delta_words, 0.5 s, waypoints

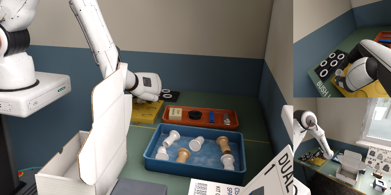R -20 396 1102, -21 58 79, 97 2 24, 7, tips 22 45 176, 23 85 178, 9 63 89, -14 60 80, -31 59 73. Base. Camera 478, 0 36 93, 100 0 0

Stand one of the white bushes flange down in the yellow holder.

R left 5 up 1 near 3 tipnear 1 cw 1 tipleft 3 close 7t502511497i501490496m500501500r500501499l501500501
